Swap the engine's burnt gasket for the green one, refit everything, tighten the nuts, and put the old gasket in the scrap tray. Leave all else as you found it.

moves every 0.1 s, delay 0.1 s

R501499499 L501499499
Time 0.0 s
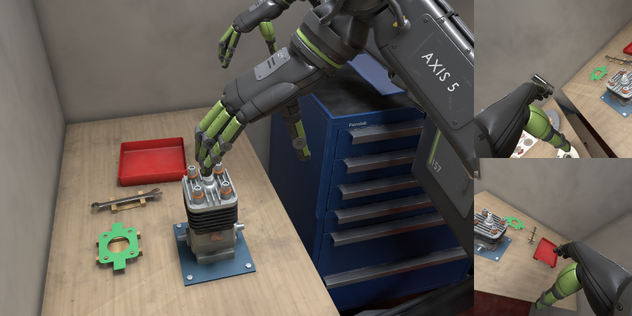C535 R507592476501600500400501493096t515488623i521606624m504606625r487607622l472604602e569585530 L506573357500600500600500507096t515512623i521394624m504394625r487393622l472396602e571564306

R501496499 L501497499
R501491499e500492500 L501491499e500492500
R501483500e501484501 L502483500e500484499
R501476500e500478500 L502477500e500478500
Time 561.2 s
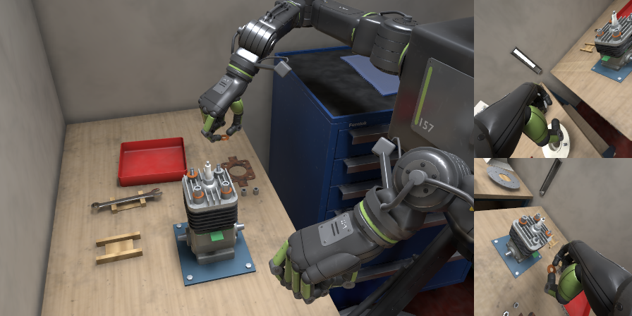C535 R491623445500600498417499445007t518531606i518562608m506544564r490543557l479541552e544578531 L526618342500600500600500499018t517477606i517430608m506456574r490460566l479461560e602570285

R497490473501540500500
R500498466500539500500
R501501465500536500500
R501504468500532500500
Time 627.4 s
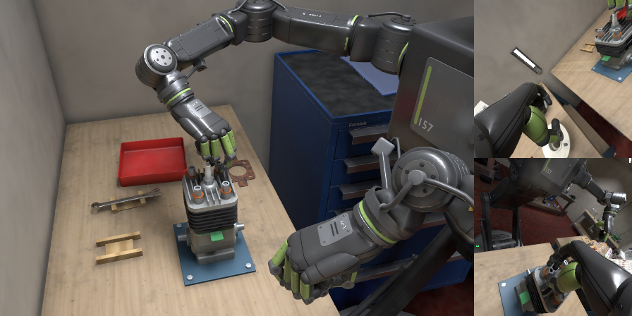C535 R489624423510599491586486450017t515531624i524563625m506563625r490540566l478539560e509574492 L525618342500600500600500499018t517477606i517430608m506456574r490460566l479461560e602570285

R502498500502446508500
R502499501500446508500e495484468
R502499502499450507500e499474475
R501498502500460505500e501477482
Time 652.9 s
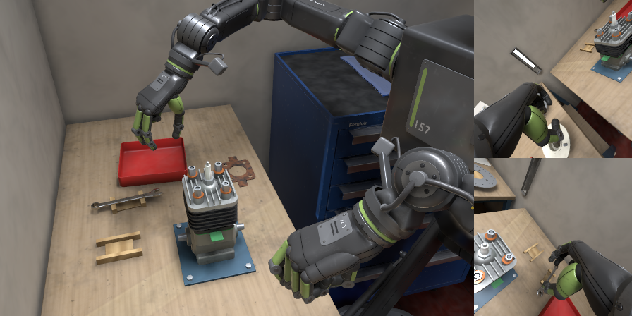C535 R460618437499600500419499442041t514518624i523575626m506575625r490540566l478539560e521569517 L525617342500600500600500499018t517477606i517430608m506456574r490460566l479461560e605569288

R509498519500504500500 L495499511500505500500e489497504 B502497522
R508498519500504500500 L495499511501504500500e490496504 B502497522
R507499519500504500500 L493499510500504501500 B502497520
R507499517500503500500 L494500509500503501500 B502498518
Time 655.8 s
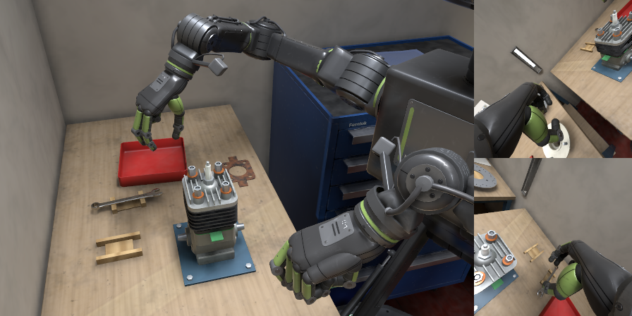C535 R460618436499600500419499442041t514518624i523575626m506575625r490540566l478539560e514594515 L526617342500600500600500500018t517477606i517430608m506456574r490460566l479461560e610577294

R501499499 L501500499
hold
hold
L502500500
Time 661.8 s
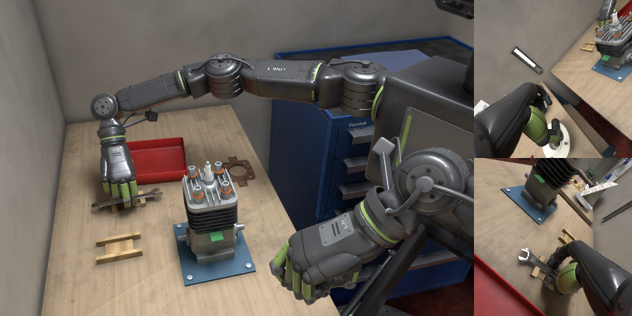C535 R431670450496600498533500406021t515529624i524565625m506565625r490541566l479539559e493604484 L526617342500600500600500500018t517477606i517430608m506456574r490460566l479461560e610579294

hold
Rt500504500i500495500m500496500
Rt500504500i500495500m500496500
Ri500495500m500496500
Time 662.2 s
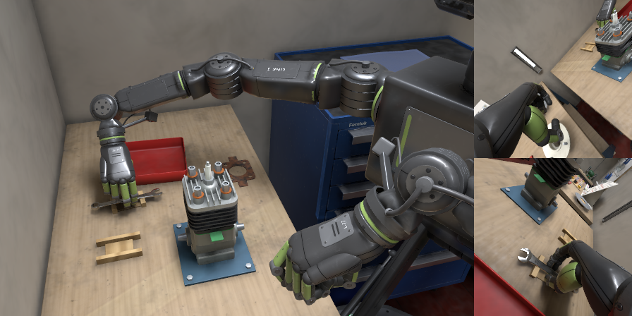C535 R431670450496600498533500406013t515532624i524561625m506561625r490541566l479539559e493604484 L526617342500600500600500500018t517477606i517430608m506456574r490460566l479461560e610579294

Rt500499500i500499500m500496500
Rt500503499i500498499m500500499
Rt501508498i499497499m500499499r500500498l500500499
Rt501512496i499496498m500498498r500500497l500500497
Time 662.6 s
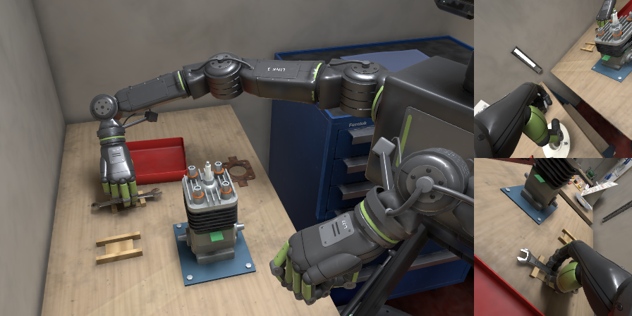C535 R431670450496600498533500406011t515532624i524559625m507559625r490541566l479539559e493604484 L526617342500600500600500500018t517477606i517430608m506456574r490460566l479461560e610579294

Rt501510497
Ri499494498m499495498r500500497
Rr500500497l501501498
Rl501501498
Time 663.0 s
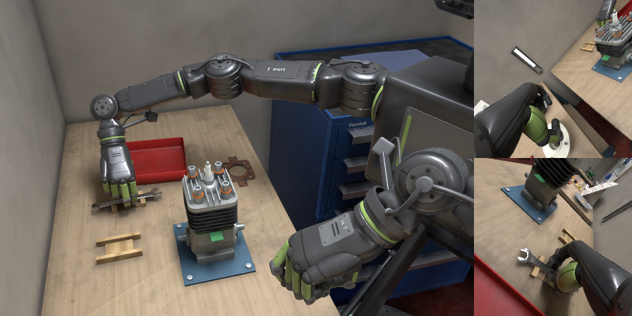C535 R431670450496600498533500406009t515535624i524559625m506559625r490541562l479539556e493604484 L526617342500600500600500500018t517477606i517430608m506456574r490460566l479461560e610579294

Rr500500497l501501498
Rm500496499l500500498
R502497500r499500497l500500498
R503497499
Rr500501498l500501498
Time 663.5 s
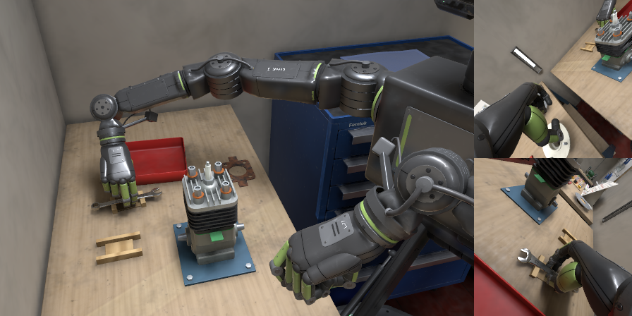C535 R431670450496600498533500406009t515534624i524558625m506559625r490541559l479540553e493604484 L526617342500600500600500500018t517477606i517430608m506456574r490460566l479461560e610579294

hold
hold
R501496500r499501499l500501499
R501494499
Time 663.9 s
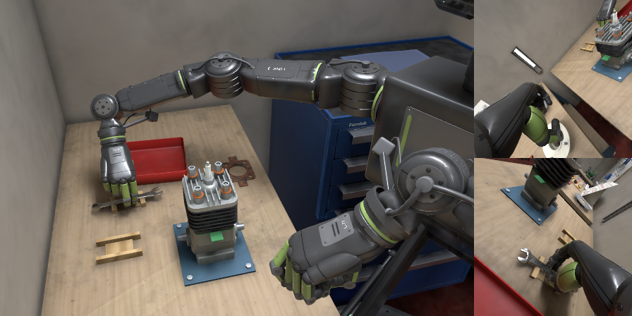C535 R432670450496600498533500406009t515534624i524558625m506559625r490541557l479541552e493604485 L526617342500600500600500500018t517477606i517430608m506456574r490460566l479461560e610579294

R501489499
R502485500r500501499
R502479500
R501475500
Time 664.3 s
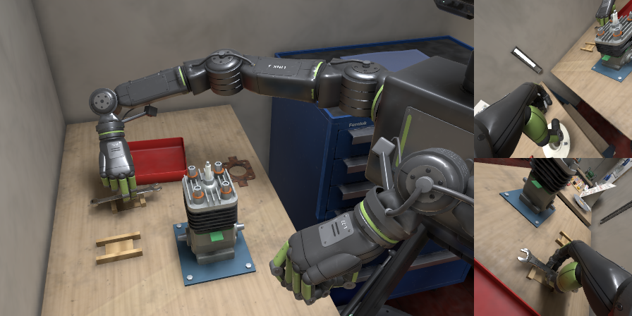C535 R432665449496600498533499406009t515534624i524558625m506559625r490542556l478542551e493603486 L526618342500600500600500500018t517477606i517430608m506456574r490460566l479461560e610579294

R501478500
R502485500
R502492499
hold
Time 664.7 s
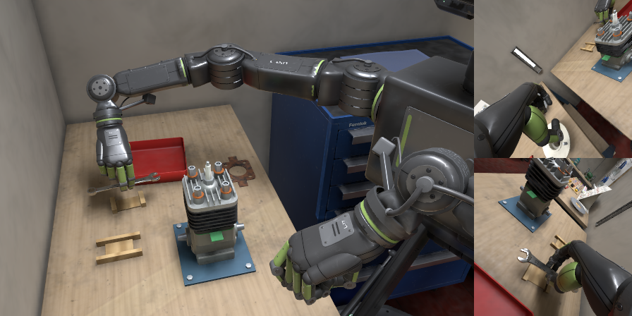C535 R431657449496600498533499406009t515534624i524558625m506559625r490543556l478542551e494599487 L526617342500600500600500500018t517477606i517430608m506456574r490460566l479461560e610579294

R501498500
hold
hold
R506487494500498500500
R510475487500497500500
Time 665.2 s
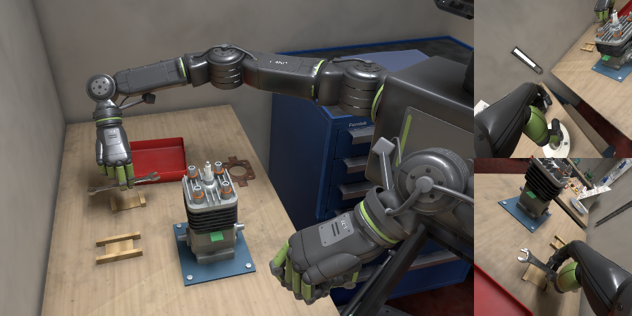C535 R432657449496600498534499406009t515534624i524558625m506559625r490543556l478542551e494599487 L526618342500600500600500500018t517477606i517430608m506456574r490460566l479461560e610579294

R514462480500495500500e503485504
R517452475500493500500e501480500
R518447472500493500500
R518447472499493500500
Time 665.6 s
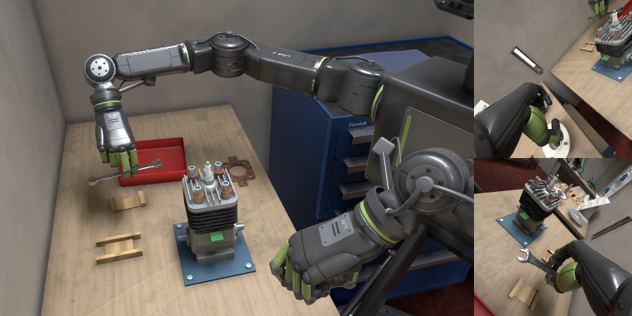C535 R438639440496600497542499409009t515534624i524558625m506559625r490543556l478542551e495593489 L526618342500600500600499500018t517477606i517430608m506456574r490460566l479461560e610579294

R518448472499493499500
R519450471500492499500t500509498m500495498
R522457466500491500500e496481483
R525466461500490500500
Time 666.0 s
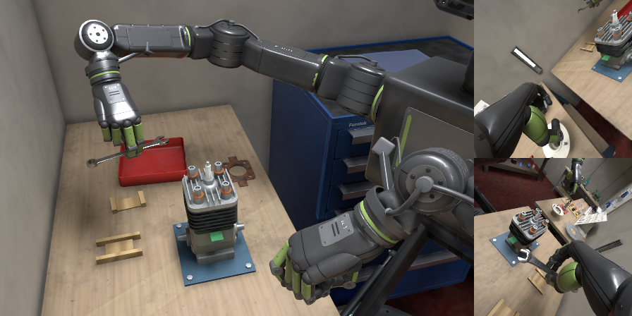C535 R446617427497600496552499415009t515534624i524558625m506558625r490543556l478542551e494586485 L526617342501600500600499500018t517477606i517430608m506456574r490460566l479461560e610579294

R528479455500489500500
R530491453500490499500
R525499461499493499500e496495484
R518501473499497500500e498496491
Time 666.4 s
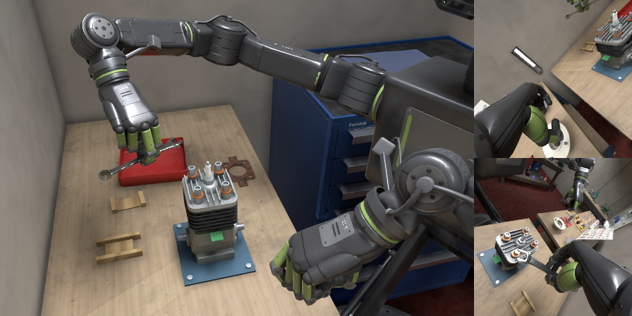C535 R458610408498600496565498424009t514534624i524558625m506558625r490543556l478542551e492581477 L526618342500600500600500500018t517477606i517430608m506456574r490460566l479461560e610579294

R511500487
R505499496
hold
hold
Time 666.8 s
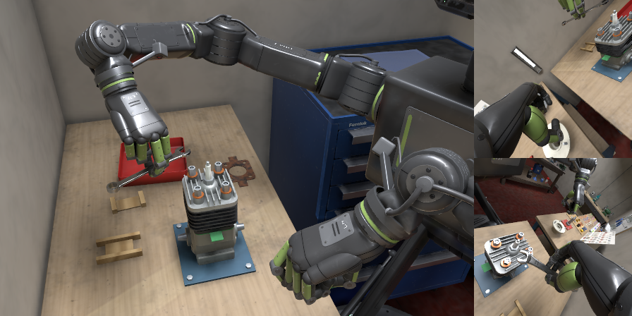C535 R462611402498600496566498425009t514534624i524558625m506558625r490543556l478542551e492580475 L526617342500600500600500500018t517477606i517430608m506456574r490460566l479461560e610579294

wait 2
R501499500
Rt502510497i499496499e499498499 L502500500e500499500
Re499495500 Le500496499
R502499500e499493501 Le499494498
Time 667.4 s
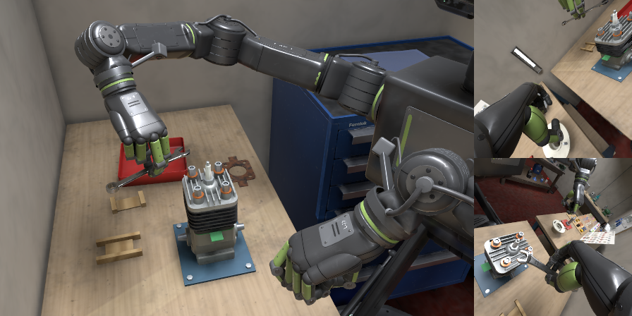C535 R461611402498600495566498425009t515534624i524558625m506558625r490543556l478542551e492580475 L526618342500600500600500500018t517477606i517430608m506456574r490460566l479461560e610579294

Re499491502 Le499493498
Re499489502 Le499492498
Re499488502 Le499491498
Re499488502 Le499490498
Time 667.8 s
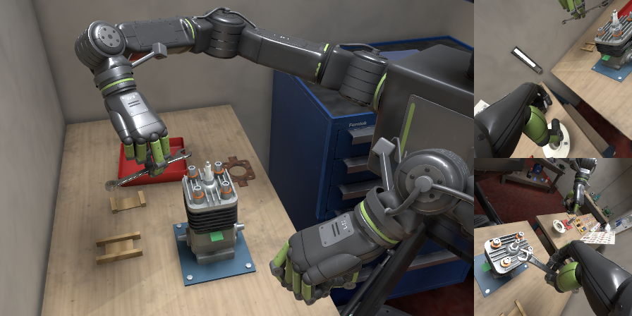C535 R461611402498600496566498425009t515534624i523559626m506558625r490543556l478542551e492576476 L526618342500600500600500500018t517477606i517430608m506456574r490460566l479461560e610575293

R502499500500499500500e499489501 Le499491498
Re499490501 Le499492499
Re499491501 Le500493500
R502498500e500493500 Le499495500
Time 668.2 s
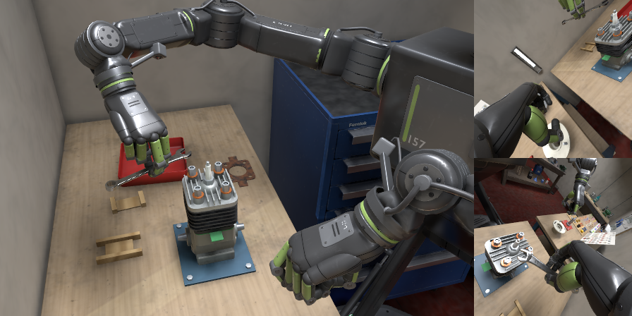C535 R461611402498600495566498425009t515534624i523559626m506558625r490543556l478542551e491571477 L526618342500600500600500500018t517477606i517430608m506456574r490460566l479461560e610571293

Re500495500 L502498500e499497500
hold
hold
hold
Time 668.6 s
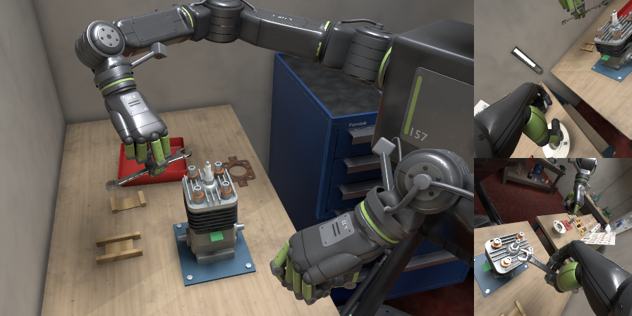C535 R461611402498600495566498425009t515534624i523559626m506558625r490543556l478542551e491568478 L526617342500600500600500500018t517477606i517430608m506456574r490460566l479461560e609569293

hold
hold
R502498498 L502498499 B500500498
R502498495500499500500 L503498497500499500500 B500500496
R502498492 L505499496500498500500 B500501493
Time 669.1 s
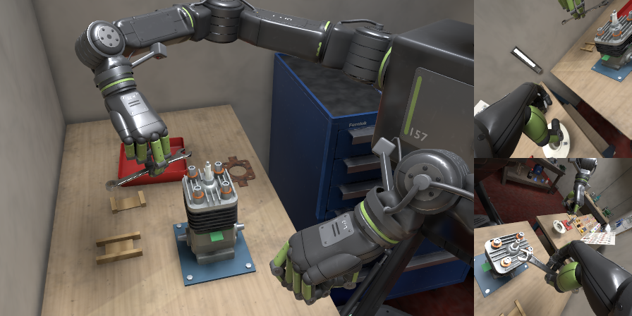C535 R461611402498600495566498425009t515534624i523559626m506558625r490543556l478542551e491568478 L526618342500600500600500500018t517477606i517430608m506456574r490460566l479461560e609570292

R502498490500498500500 L506499494500498500500 B500501490
R502498488500497500500 L508499493500498500500 B500502487
R502498485500497500500 L509499493500497500500 B499502485
R502498483500497501500t500509497m499495497 L509499492500496500500 B499502483
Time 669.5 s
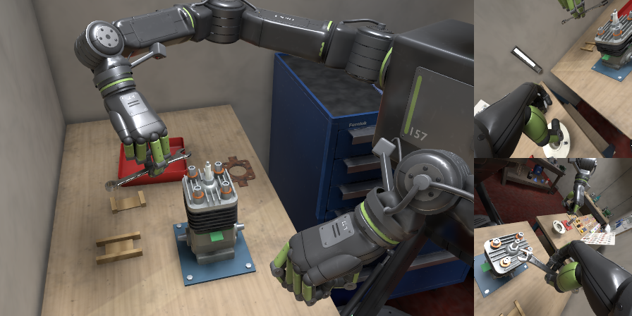C535 R461611402498600495566498425009t515534624i523559626m506558625r490543556l478542551e492568476 L526618342501600500600499500018t517477606i517430608m506456574r490460566l479461560e609570291

R502498482500496501500 L510498490500496500500 B500502481
R502499481500495500500 L511499490500496500500 B500502479
R502499479500495500500 L511499489500496500500 B500502479
R502498478500496500500 L511499489500496500500 B500502478
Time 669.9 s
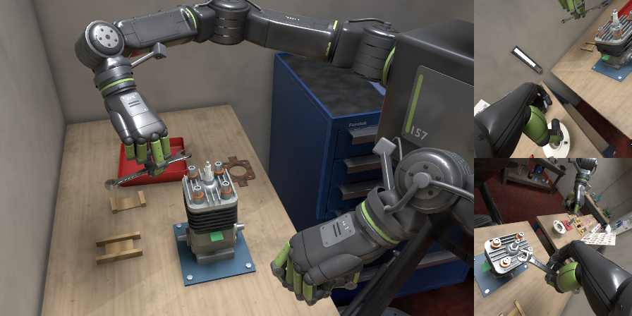C535 R461611402498600496567498425009t515534624i523559626m506558624r490543556l478542551e494568474 L526618342501600500600499500018t517477606i517430608m506456574r490460566l479461560e607570289

R502498479500496500500 L512499489500495501500 B499502478
R502499479500496500500 L512499489500495500500 B499503478
R503498480500496501500e497498477 L512499490500496500500 B500503478
R503498480500496501500e497497477 L511499489500496500500 B500502479
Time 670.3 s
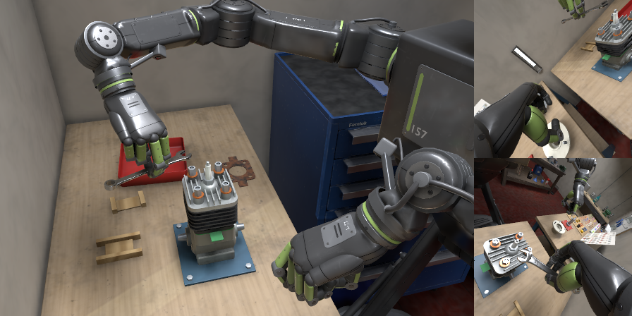C535 R462611402498600496566498425009t515534624i523559626m506558624r490543556l478542551e497568471 L526617342500600500600500500018t517477606i517430608m506456574r490460566l479461560e605571287

R501498481500496500500e497497475 L509499490500496500500 B500502480
R501499484500496500500e497500477 L508498492500496500500 B499502482
R502498486500496500500 L508499493500497500500 B499502484
R502498488500497500500 L508499494500498500500 B500501487
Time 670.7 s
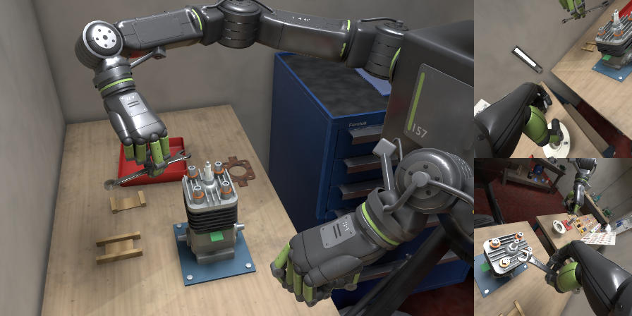C535 R461611402498600496566498425009t515534624i523559626m506558624r490543556l478542551e500567468 L526618341500600500600500500018t517477606i517430608m506456574r490460566l479461560e603571285

R502498490 L507499495500498500500 B500501489
R501500492500499500500 L504499496500498500500 B500501491
R501500496m500496498 L503499498 B500501494
R501499498500499501500
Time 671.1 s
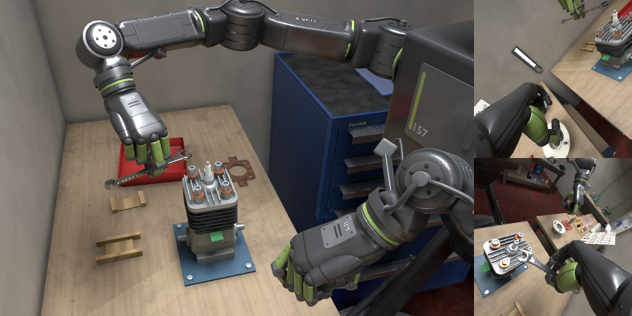C535 R462611402498600496566498425009t515534624i523559626m506558624r490543556l478542551e501568466 L526618342500600500600500500018t517477606i517430608m506456574r490460566l479461560e602572284

R501498500
hold
hold
hold
R501504502
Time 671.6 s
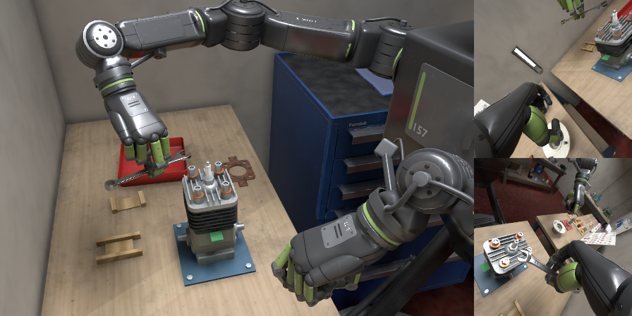C535 R461611401498600496566499425009t515534624i523559626m506558624r490543556l478542551e502568465 L526618341500600500600500500018t517477606i517430608m506456574r490460566l479461560e602572283

R501511503
R501519503
R501524502
R501522501
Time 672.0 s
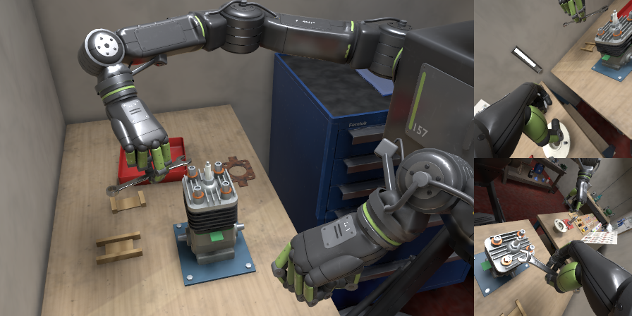C535 R461616402498600496566499425009t515534624i523559626m506558624r490543556l478542551e501570467 L526618341500600500600500500018t517477606i517430608m506456574r490460566l479461560e602572283

R501516500
R501510500
R502506500
R502502501
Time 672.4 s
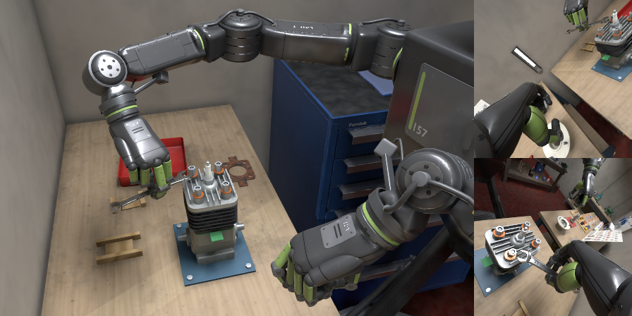C535 R461624402498600496566498425009t515534624i523559626m506558624r490543556l478542551e501575467 L526618341500600500600500500018t517477606i517430608m506456574r490460566l479461560e602572283

R501500501
hold
Rt500509498i499494498m500496499
hold
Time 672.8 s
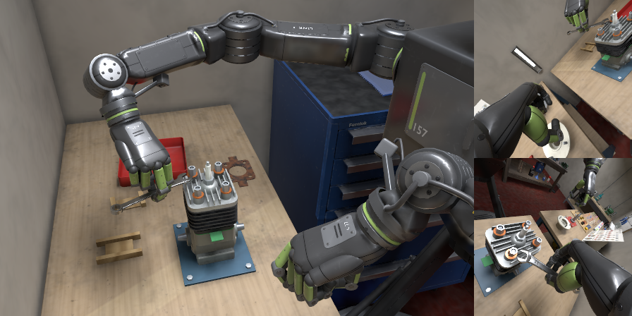C535 R461625402498600496566499425009t515534624i523559626m506558624r490543556l478542551e501575467 L526618342500600500600500500018t517477606i517430608m506456574r490460566l479461560e602572283

hold
hold
R501499502
hold
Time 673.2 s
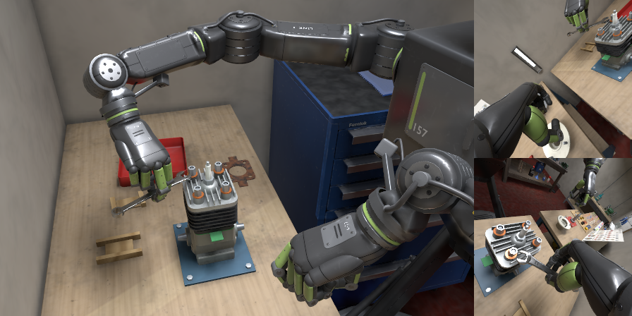C535 R461625402498600496566499425009t514534624i523558625m506559625r490543556l478542551e501575467 L526618341500600500600500500018t517477606i517430608m506456574r490460566l479461560e602572283

hold
hold
R504498501499501500500
R506498501
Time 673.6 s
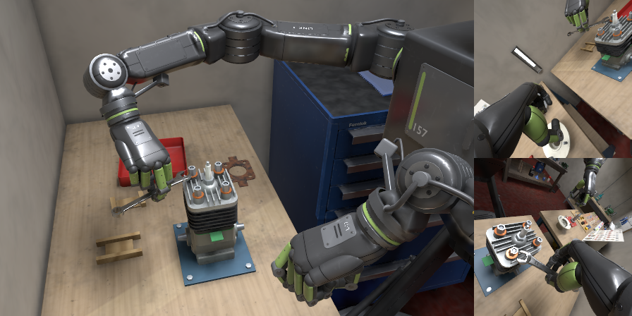C535 R461625402498600496566498425009t514534624i523558625m506559625r490543556l478542551e501575467 L526618341500600500600500500018t517477606i517430608m506456574r490460566l479461560e602572283

R506498503
R505498504e500496503
R504498503500499500500
R504499502500498500500
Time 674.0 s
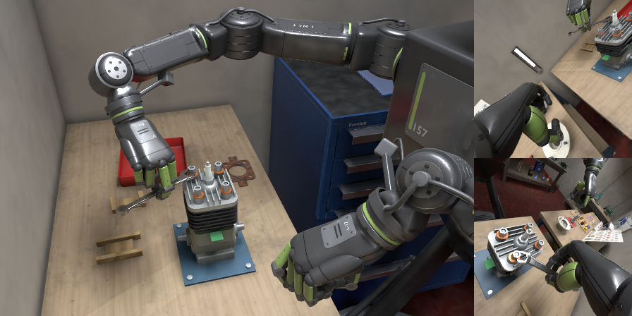C535 R463625403498600495566498425009t514534624i523558625m506559625r490543556l478542551e501574471 L526618342500600500600500500018t517477606i517430608m506456574r490460566l479461560e602572283

R503499503500499500500
R502499505500501500500
R502499504500502500500t503509497i500495498
hold
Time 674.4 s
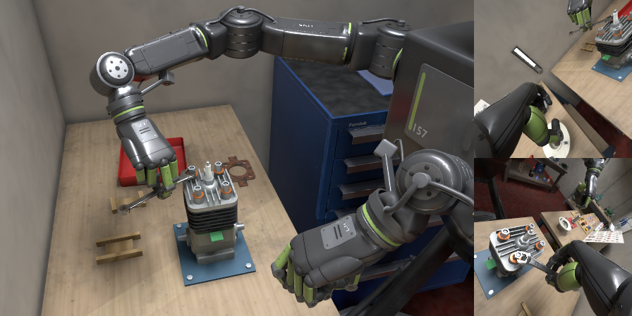C535 R463625404498600495566498425009t513534624i523558625m506559625r490543556l478542551e502574472 L526618341500600500600500500018t517477606i517430608m506456574r490460566l479461560e602572283

R501498501
hold
hold
R501499502500501500500
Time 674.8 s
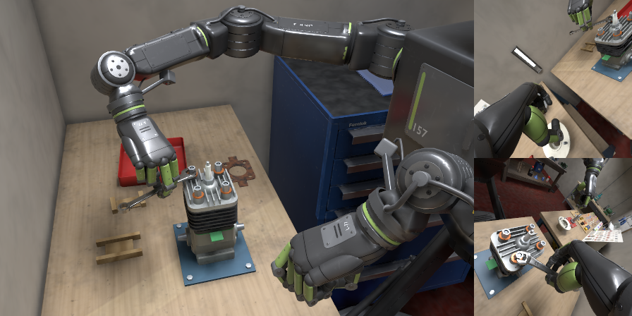C535 R463625405498600495566498424009t514534624i524558625m506559625r490543556l478542551e502574472 L526617341500600500600500500018t517477606i517430608m506456574r490460566l479461560e602572283

R502499503500502500500
R503499503500500500500
R504498502500497500500
R504498502
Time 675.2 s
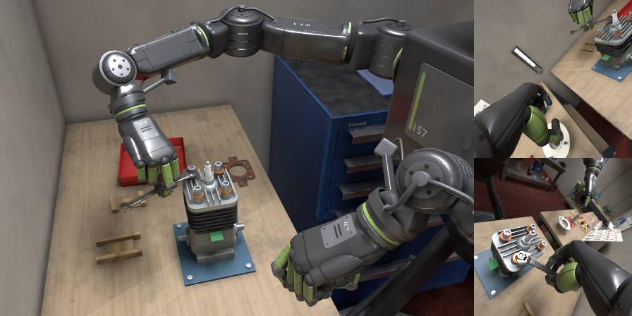C535 R464625405498600495565498424009t514534624i524558625m506559625r490543556l478542551e502574473 L526618342500600500600500500018t517477606i517430608m506456574r490460566l479461560e602572283

R502499503500501500500
R500499505500505500500
R499499506500509500500t503510498
R496499507500514500500
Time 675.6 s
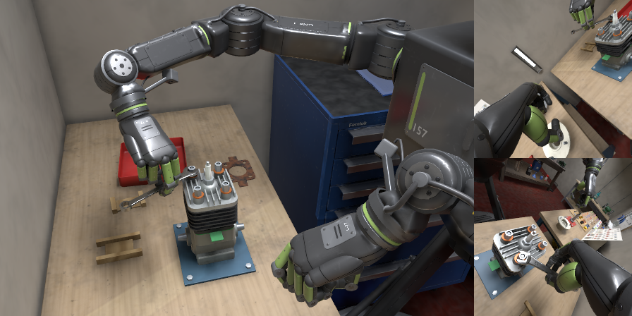C535 R464625406498600495563498422009t514534624i524558625m506559625r490543556l478542551e502574475 L526618341500600500600500500018t517477606i517430608m506456574r490460566l479461560e602572283

R494499508500517500500
R494499510500519500500
R494499511500519500500e506495519
R495499512500519500500e507493519
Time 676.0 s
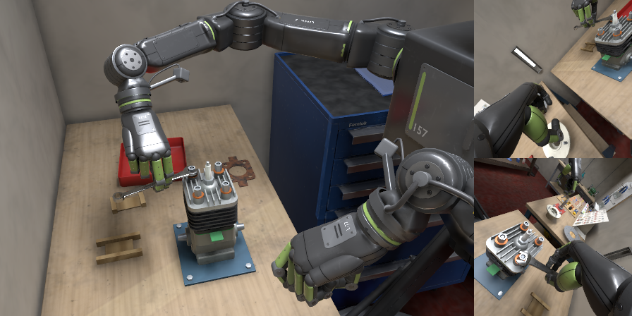C535 R461625410497600496540498408009t515534625i524558625m506559625r490543556l478542551e504574483 L526618341500600500600500500018t517477606i517430608m506456574r490460566l479461560e602572283

R496499511500518500500t503509497m500494497
R497500510500515501500
R499500508500511501500
R500499505500506500500
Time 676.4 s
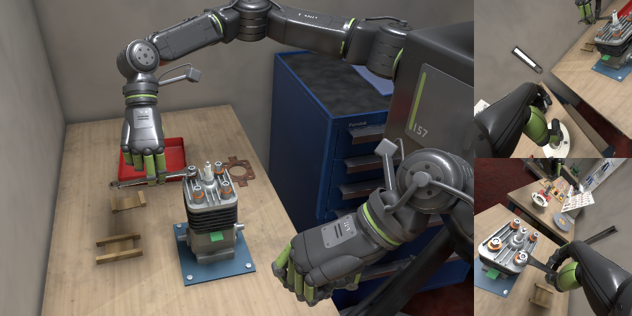C535 R459625414496600497518498402009t515535624i524558625m506560625r490543556l478542551e507572491 L526618341500600500600500500018t517477606i517430608m506456574r490460566l479461560e602572283

hold
hold
R500499504500503500500
R500499506500507500500
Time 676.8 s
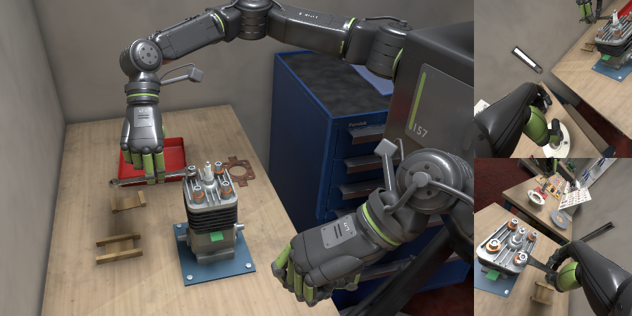C535 R459625415496600497513497401009t515535624i524558625m507560625r490543556l478542551e508572493 L526618341500600500600500500018t517477606i517430608m506456574r490460566l479461560e602572283

R500499509500512500500
R499500512500515500500
R500500513500516500500
R501499512500516500500e509493514
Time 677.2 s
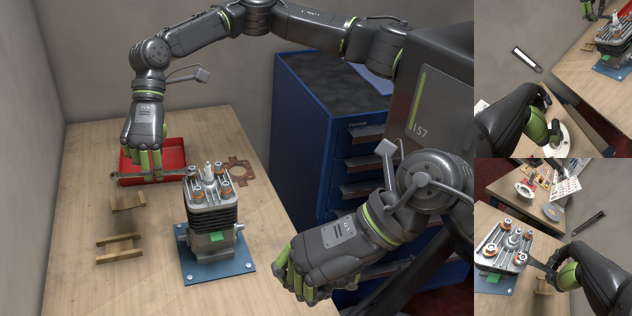C535 R458625418496600497493497400009t515535624i524559625m507561625r490543556l478542551e510571497 L526618341500600500600500500018t517477606i517430608m506456574r490460566l479461560e602572283

R501499511500514500500
R502499508501510500500t503507498i498494498m499492496
R502500506501505500500
R501500504
